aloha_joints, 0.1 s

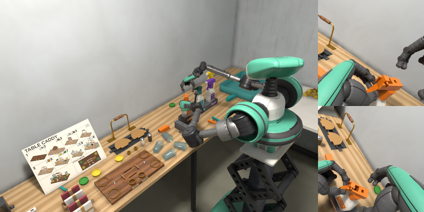R joints 75 22 -51 68 58 -75 4, 652 -92 280, 0 0 -100, 87 50 0, 57, tips 15 11 124, 24 83 125, 6 82 125, -10 40 66, -22 39 59. L joints 59 24 -75 90 -7 -52 150, 636 -40 201, 57 -71 -41, -78 -63 1, 9, tips 15 -32 124, 24 -55 126, 6 -56 125, -10 -43 56, -22 -42 51. Torso joints 316. Base. Camera -373 1062 1100, 66 -54 -52, -67 -74 -7
[1.031, 0.419, -1.310, 1.564, -0.120, -0.914, 2.626, 0.09, 0.015, -0.032, 0.124, 0.024, -0.055, 0.126, 0.006, -0.056, 0.125, -0.010, -0.043, 0.056, -0.022, -0.042, 0.051, 1.313, 0.390, -0.889, 1.190, 1.010, -1.300, 0.072, 0.59, 0.015, 0.011, 0.124, 0.024, 0.083, 0.125, 0.006, 0.082, 0.125, -0.010, 0.040, 0.066, -0.022, 0.039, 0.059, 0.316, 0.000, 0.000, 0.000]

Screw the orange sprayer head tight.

[1.022, 0.409, -1.311, 1.546, -0.134, -0.905, 2.633, 0.00, 0.017, -0.046, 0.120, 0.023, -0.049, 0.124, 0.006, -0.050, 0.123, -0.010, -0.042, 0.056, -0.021, -0.041, 0.051, 1.313, 0.390, -0.890, 1.190, 1.010, -1.301, 0.073, 0.59, 0.015, 0.010, 0.124, 0.024, 0.083, 0.126, 0.006, 0.083, 0.125, -0.010, 0.040, 0.066, -0.021, 0.039, 0.059, 0.316, 0.000, 0.000, 0.000]
